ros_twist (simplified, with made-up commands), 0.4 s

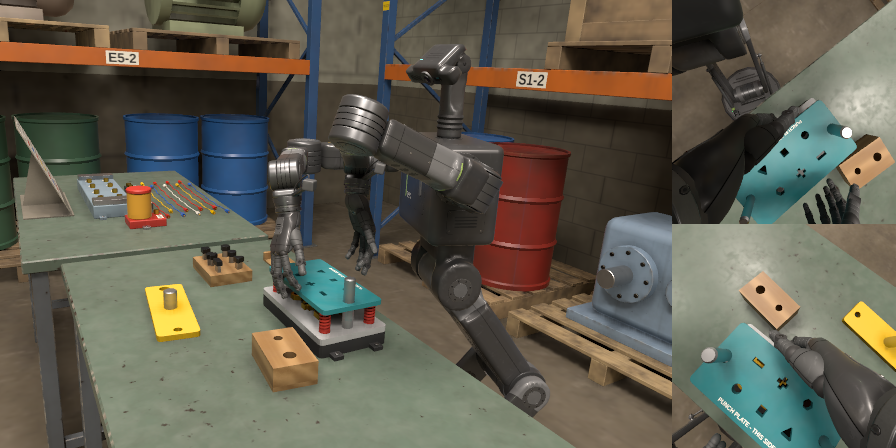R 364 165 146, -62 -3 -78, 67 49 -56, 14, tips 69 88 87, 30 103 122, 5 130 121, -20 123 115, -41 90 106. L 281 134 182, 63 42 -65, 71 2 70, 12, tips 69 -88 86, 28 -100 122, 6 -130 121, -20 -123 115, -42 -92 105. Base. Camera 531 1344 589, -18 -95 -27, -98 17 5

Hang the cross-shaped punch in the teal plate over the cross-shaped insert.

right_twist: {linear: {x: 0.057, y: 0.020, z: 0.158}, angular: {x: 0.00, y: 0.00, z: 0.00}}
right_gripper: {position: 0.023}
right_thumb: {thumb_x: 0.000, thumb_y: 0.000, thumb_z: 0.000}
right_index: {index_x: 0.003, index_y: 0.045, index_z: -0.018}
right_middle: {middle_x: 0.000, middle_y: 0.000, middle_z: 0.000}
right_ring: {ring_x: 0.000, ring_y: 0.000, ring_z: 0.000}
right_little: {little_x: -0.006, little_y: 0.027, little_z: -0.014}
left_twist: {linear: {x: -0.064, y: -0.022, z: 0.136}, angular: {x: 0.00, y: 0.00, z: 0.00}}
left_gripper: {position: 0.023}
left_thumb: {thumb_x: 0.000, thumb_y: 0.000, thumb_z: 0.000}
left_index: {index_x: 0.004, index_y: -0.036, index_z: -0.015}
left_middle: {middle_x: 0.000, middle_y: 0.000, middle_z: 0.000}
left_ring: {ring_x: 0.000, ring_y: 0.000, ring_z: 0.000}
left_little: {little_x: -0.002, little_y: -0.009, little_z: -0.005}
cmd_vel: {linear: {x: 0.000, y: 0.000}, angular: {z: 0.000}}
